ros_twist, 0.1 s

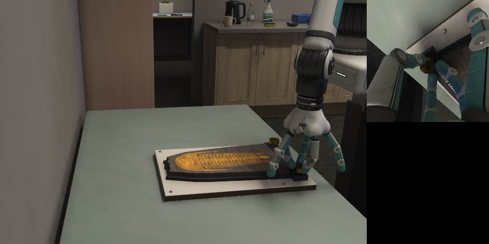R 347 316 903, 0 0 -100, 0 -100 0, 26, tips 0 -19 145, 89 -29 145, 19 9 146, -6 22 146, -89 -29 145. Base. Camera 779 1144 1332, -15 -93 -34, -99 16 1

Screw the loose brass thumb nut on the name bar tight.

twist: {linear: {x: -0.002, y: -0.002, z: 0.069}, angular: {x: 0.00, y: 0.00, z: 0.00}}
gripper: {position: 0.026}
thumb: {thumb_x: 0.000, thumb_y: -0.011, thumb_z: -0.002}
index: {index_x: 0.000, index_y: 0.000, index_z: 0.000}
middle: {middle_x: -0.001, middle_y: 0.023, middle_z: -0.001}
ring: {ring_x: -0.016, ring_y: 0.008, ring_z: 0.000}
little: {little_x: 0.000, little_y: 0.000, little_z: 0.000}
cmd_vel: {linear: {x: 0.000, y: 0.000}, angular: {z: 0.00}}
